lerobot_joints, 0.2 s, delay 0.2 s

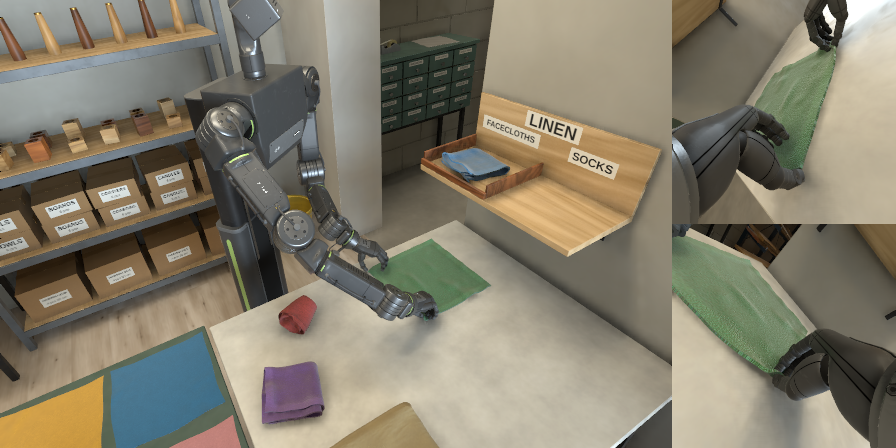R joints 45 19 -64 29 124 -42 -99, 590 -150 12, 15 18 -97, 43 87 23, 0, tips 14 36 102, 18 49 105, 3 48 104, -10 45 102, -24 46 92. L joints -1 -3 -49 84 -48 -71 73, 396 -22 19, 15 8 -99, -95 -26 -17, 42, tips 13 -12 104, 18 -67 105, 4 -67 105, -11 -67 102, -23 -69 92. Torso joints 830. Base. Camera 756 -932 907, -38 72 -58, 90 42 -8
{"right_j1.pos": 45.3, "right_j2.pos": 18.8, "right_j3.pos": -63.9, "right_j4.pos": 29.4, "right_j5.pos": 124.2, "right_j6.pos": -41.9, "right_j7.pos": -99.4, "right_grip.pos": 0, "right_thumb_x.pos": 14.0, "right_thumb_y.pos": 36.1, "right_thumb_z.pos": 102.2, "right_index_x.pos": 17.7, "right_index_y.pos": 48.8, "right_index_z.pos": 104.6, "right_middle_x.pos": 3.3, "right_middle_y.pos": 48.5, "right_middle_z.pos": 104.2, "right_ring_x.pos": -10.4, "right_ring_y.pos": 44.6, "right_ring_z.pos": 102.3, "right_little_x.pos": -23.6, "right_little_y.pos": 46.5, "right_little_z.pos": 92.1, "left_j1.pos": -0.9, "left_j2.pos": -3.4, "left_j3.pos": -49.0, "left_j4.pos": 84.3, "left_j5.pos": -48.1, "left_j6.pos": -70.8, "left_j7.pos": 73.5, "left_grip.pos": 52, "left_thumb_x.pos": 12.6, "left_thumb_y.pos": -12.0, "left_thumb_z.pos": 104.4, "left_index_x.pos": 17.8, "left_index_y.pos": -66.6, "left_index_z.pos": 105.2, "left_middle_x.pos": 3.6, "left_middle_y.pos": -66.9, "left_middle_z.pos": 105.1, "left_ring_x.pos": -10.7, "left_ring_y.pos": -67.0, "left_ring_z.pos": 102.2, "left_little_x.pos": -23.3, "left_little_y.pos": -68.6, "left_little_z.pos": 92.1, "t1.pos": 830.3, "forward.pos": 0.0, "left.pos": 0.0, "turn_left.pos": 0.0}

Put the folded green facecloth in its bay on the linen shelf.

{"right_j1.pos": 45.3, "right_j2.pos": 18.5, "right_j3.pos": -63.8, "right_j4.pos": 28.6, "right_j5.pos": 124.3, "right_j6.pos": -42.1, "right_j7.pos": -99.7, "right_grip.pos": 0, "right_thumb_x.pos": 13.9, "right_thumb_y.pos": 43.9, "right_thumb_z.pos": 99.1, "right_index_x.pos": 17.3, "right_index_y.pos": 42.8, "right_index_z.pos": 102.5, "right_middle_x.pos": 3.5, "right_middle_y.pos": 46.4, "right_middle_z.pos": 103.5, "right_ring_x.pos": -10.4, "right_ring_y.pos": 44.5, "right_ring_z.pos": 102.3, "right_little_x.pos": -23.6, "right_little_y.pos": 46.4, "right_little_z.pos": 92.1, "left_j1.pos": 0.7, "left_j2.pos": -2.7, "left_j3.pos": -50.4, "left_j4.pos": 83.2, "left_j5.pos": -46.1, "left_j6.pos": -71.7, "left_j7.pos": 74.8, "left_grip.pos": 52, "left_thumb_x.pos": 12.7, "left_thumb_y.pos": -12.0, "left_thumb_z.pos": 104.4, "left_index_x.pos": 17.8, "left_index_y.pos": -66.6, "left_index_z.pos": 105.2, "left_middle_x.pos": 3.6, "left_middle_y.pos": -67.0, "left_middle_z.pos": 105.1, "left_ring_x.pos": -10.6, "left_ring_y.pos": -66.6, "left_ring_z.pos": 102.3, "left_little_x.pos": -23.3, "left_little_y.pos": -68.8, "left_little_z.pos": 92.1, "t1.pos": 829.8, "forward.pos": 0.0, "left.pos": 0.0, "turn_left.pos": 0.0}
